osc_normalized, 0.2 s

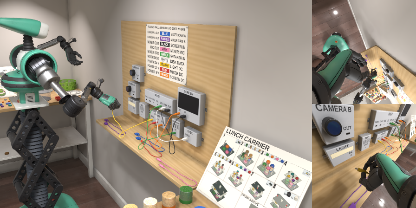R 479 -184 129, 48 17 -86, 47 -88 8, 1, tips 18 35 106, 19 56 108, 6 46 62, -10 44 56, -22 42 50. L 406 259 407, 35 -91 -20, -10 -25 96, 20, tips 15 -29 124, 21 -64 125, 4 -65 125, -12 -65 122, -28 -67 109. Base. Camera -347 -2022 737, 51 82 -28, 85 -53 1

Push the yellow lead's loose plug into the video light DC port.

[0.000, 0.000, 0.000, 0.000, 0.000, 0.000, 1.00, 0.000, 0.000, 0.000, 0.000, 0.000, 0.000, 0.000, 0.000, 0.000, 0.000, 0.000, 0.000, 0.000, 0.000, 0.000, 0.000, 0.000, 0.000, 0.000, 0.000, 0.000, 0.58, 0.000, 0.000, 0.000, 0.000, 0.000, 0.000, 0.000, 0.000, 0.000, 0.000, 0.000, 0.000, 0.000, 0.000, 0.000, -0.003, 0.020, -0.001]
